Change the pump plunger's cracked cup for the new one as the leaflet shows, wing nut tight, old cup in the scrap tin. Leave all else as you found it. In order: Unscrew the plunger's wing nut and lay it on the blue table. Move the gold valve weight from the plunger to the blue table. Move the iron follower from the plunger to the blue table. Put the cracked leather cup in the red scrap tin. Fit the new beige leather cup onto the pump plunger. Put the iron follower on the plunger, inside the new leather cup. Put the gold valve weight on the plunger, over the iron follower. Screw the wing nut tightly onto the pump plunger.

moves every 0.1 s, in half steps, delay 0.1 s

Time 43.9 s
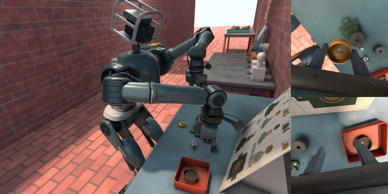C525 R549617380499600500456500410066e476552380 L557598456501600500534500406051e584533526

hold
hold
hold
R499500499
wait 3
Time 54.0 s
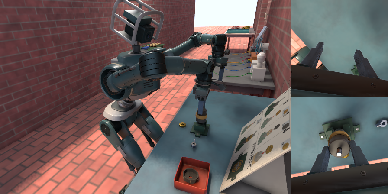C525 R561611444499600500456500410045e504540398 L599592506501600500534499406069e588545581

R499510499
hold
hold
R500502500500500500512
hold
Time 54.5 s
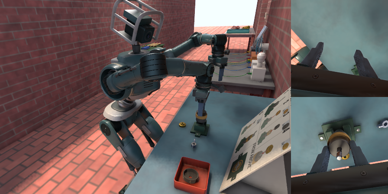C525 R561614444499600500456500410045e505541398 L599592506501600500534499406069e587545581

hold
R500500500
R500492500
R500480500
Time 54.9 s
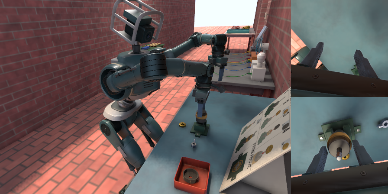C525 R561614444499600500456500410057e505541398 L599592506501600500534499406069e588545581

R500460500
R500438500
R485438508
R454460523e472468499
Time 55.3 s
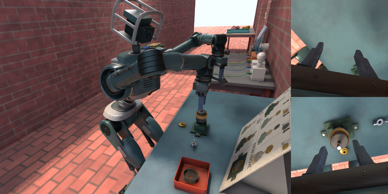C525 R561603444499600500455500410057e503538398 L599592506501600500534499406069e588545581

R432488533
R424512536
R434538532
R453564522
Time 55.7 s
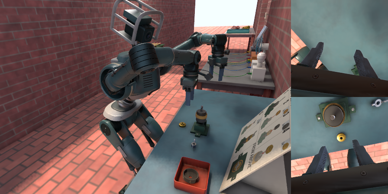C525 R546602451499600500456500410057e497533397 L599592506501600500534499406069e588545581

R472580513e517522496
R490582505e524524500
R499566501
R500546500
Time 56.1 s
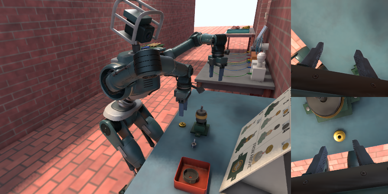C525 R541619453499600500456500410057e500537396 L599592506501600500534499406069e588545581

R500528500
hold
hold
hold
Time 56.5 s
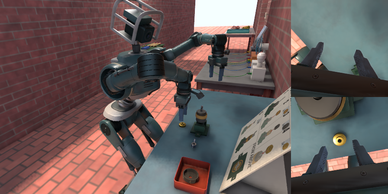C525 R541624453499600500456500410057e503540396 L599592506501600500534499406069e588545581

R499512499
R497526500
R497540500
R499546501
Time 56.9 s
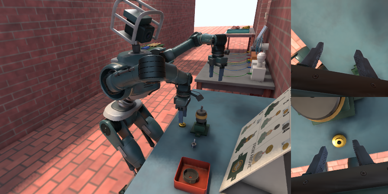C525 R541628453499600500455500410057e503542396 L599592506501600500534499406069e588545581

R499542501
R500530500
R500516500
hold
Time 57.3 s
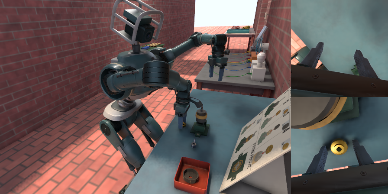C525 R540636454499600500456500410057e507546396 L599592506501600500534499406069e588545581

R500500500
hold
R500500500500500500460
R500500500500500500460
R500500500500500500460
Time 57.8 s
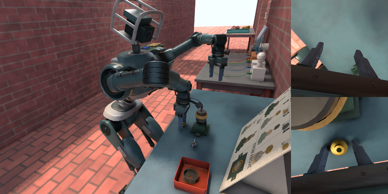C525 R540636454499600500456500410049e507547396 L599592506501600500534499406069e588545581

R500500500500500500460
R500500500500500500463
hold
R500498500
R500486500e494486503
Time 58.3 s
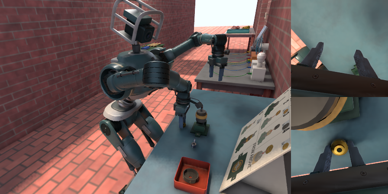C525 R540636454499600500456500410036e507547396 L599592506501600500534499406069e588545581

R500468500
R500444500
R500424500
R500410500
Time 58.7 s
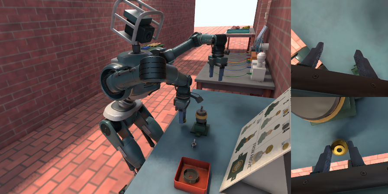C525 R540629454499600500456500410036e504543396 L599592506501600500534499406069e587545581

R503404500e468456503
R507404498e471458506
R514410494e476468505
R540434480e493486505
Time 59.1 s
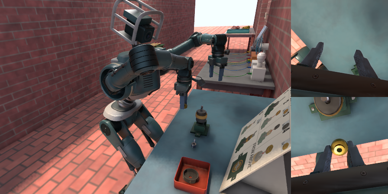C525 R542606453499600500456500410036e497534397 L599592506501600500534499406069e588545581

R566458468e512500508
R575482465e526510510
R571498467e529514510
R553510475
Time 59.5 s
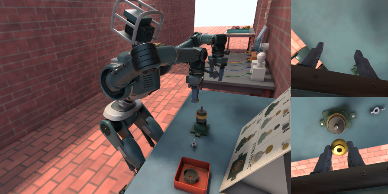C525 R555598446498600501456500410036e499533398 L599592506501600500534499406069e588545581

R530516484
R511512494
hold
R500500500
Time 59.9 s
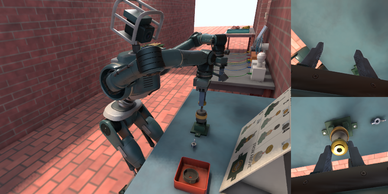C525 R561601443499600500456500410036e502536399 L599592506501600500534499406069e588545581

hold
hold
R499506501
R499512501
R500516500
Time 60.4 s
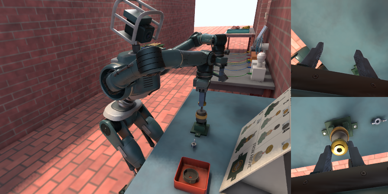C525 R561602444499600500456500410036e502536399 L599592506501600500534499406069e588545581

R500518500
R499526501
R500534500
R500530500
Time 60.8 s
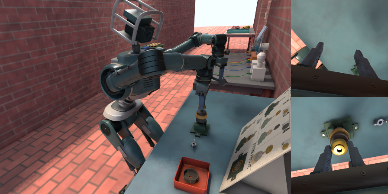C525 R561607444499600500456500410036e503538398 L599592506501600500534499406069e588545581

R500518500
R500508500
hold
hold
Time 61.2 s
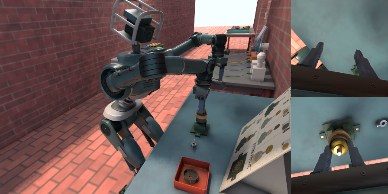C525 R561610444499600500456500410036e504540398 L599592506501600500534499406069e588545581

R499500501500500500533
hold
R500500500
hold
hold
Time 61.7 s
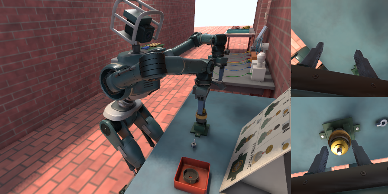C525 R561610444499600500456500410057e504540398 L599592506501600500534499406069e588545581

hold
R500492500
R500478500
R497458492e485478502
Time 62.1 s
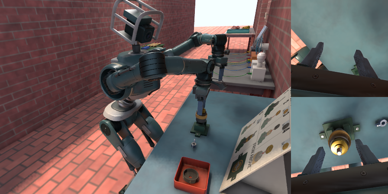C525 R561610444499600500456500410069e504540398 L599592506501600500534499406069e588545581

R491442481e471472496
R481450458e458482481
R468480431
R459502411
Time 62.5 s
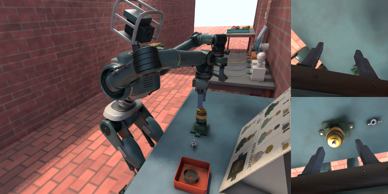C525 R559599439499600500456500410069e498535396 L599592506501600500534499406069e588545581

R456508406
R459522414e434522462
R464546427
R476566446
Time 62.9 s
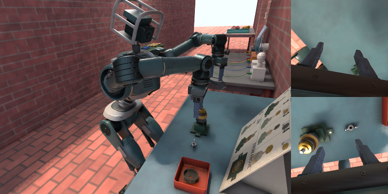C525 R549602420499600501456500410069e483540386 L599592506501600500534499406069e587545581

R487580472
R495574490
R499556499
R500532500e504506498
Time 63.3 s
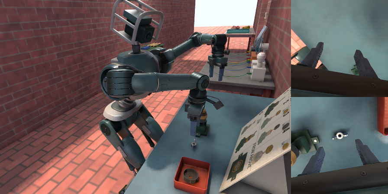C525 R546616412499600501456500410069e479548382 L599592506501600500534499406069e587545581

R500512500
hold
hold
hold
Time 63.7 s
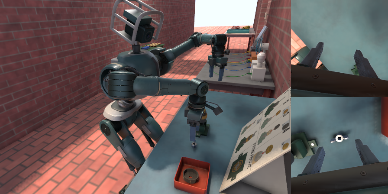C525 R546622412499600500456500410069e480549382 L599592506501600500534499406069e588545581

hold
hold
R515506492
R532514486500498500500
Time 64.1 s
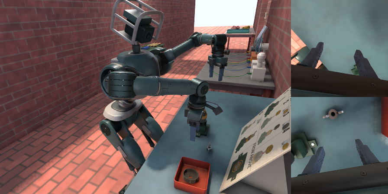C525 R546622412499600500456500410069e480549382 L599592506501600500534499406069e588545581

R549522479500496500500
R558528474500494500500
R548536476
R532544483499498499500
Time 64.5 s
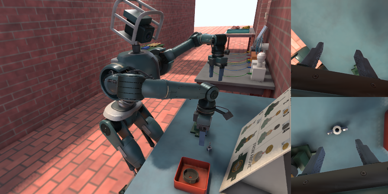C525 R555626408498600501458500409069e488552383 L599592506501600500534499406069e588545581

R515544492
R504536498
R500520500
hold
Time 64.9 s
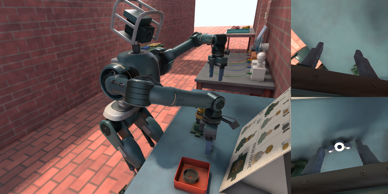C525 R560635405499600500459500409069e492557384 L599592506501600500534499406069e588545581

hold
R500500500500500500460
R500500500500500500460
R500500500500500500460
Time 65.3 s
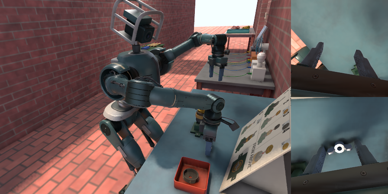C525 R560636405499600500459500409060e492557384 L599592506501600500534499406069e588545581

R500500500500500500460e501496501
R500500500500500500490e501496501
R500500500500500500490e501496501
R500498500500500500490
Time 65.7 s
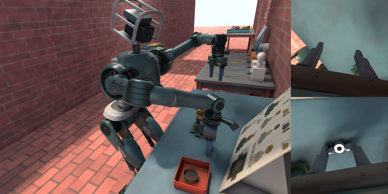C525 R560636405499600500459500409050e493557384 L599592506501600500534499406069e588545581

R500484500
R500466500
R500440500
R500418500
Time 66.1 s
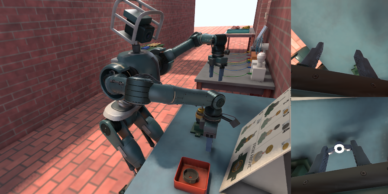C525 R560631405499600500459500409050e492555384 L599592506501600500534499406069e588545581

R500402500
R500400503e488456511
R501402514e494452516
R501408528
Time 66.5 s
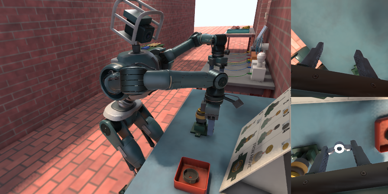C525 R560610406499600500459500409050e489547386 L599593506501600500534500406069e588545581

R503438557500502500500
R503470586
R504490600501502501500
R502498602501504501500e536478532
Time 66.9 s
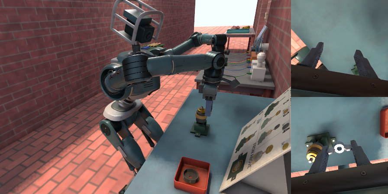C525 R560598420499600500458499409050e491539390 L599592506501600500534499406069e588545581

R501502598e536476535
R501502588501502499500
R502508564501502499500
R502514537
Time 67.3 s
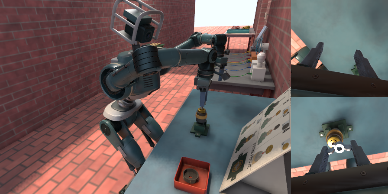C525 R561598441499600500456500410050e500535397 L599592506501600500534499406069e588545581

R501512514
hold
hold
hold
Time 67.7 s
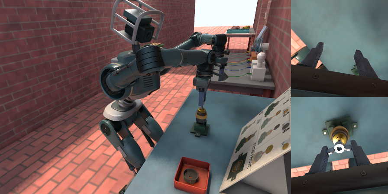C525 R561600444499600500456500410050e502535399 L599592506501600500534499406069e588545581

R500506500
R500512500
R500516500
R500516500
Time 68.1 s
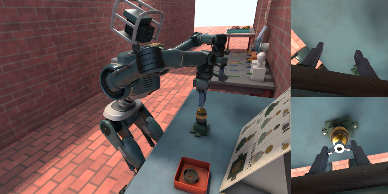C525 R561602444499600500456500410050e502536399 L599592506501600500534499406069e588545581

R499516501
R499514501
R500508500
hold
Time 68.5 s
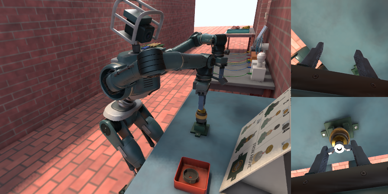C525 R561605444499600500456500410050e503537399 L599592506501600500534499406069e588545581

hold
R500504500500546500500e500488508
R501506501500592500500
R501506501500608500500e498474517
R501506501500602500500
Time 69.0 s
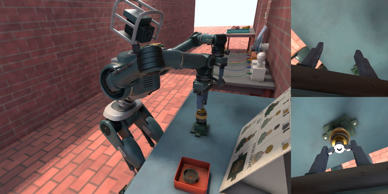C525 R561605444499600500428500430050e503535400 L599592506501600500534499406069e588545581

R501504501500564500500
R500504500500524500500
hold
hold
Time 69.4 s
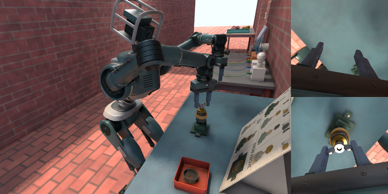C525 R561605444499600500404499472050e502531402 L599592506501600500534499406069e588545581

R500506500500500500512
hold
hold
hold
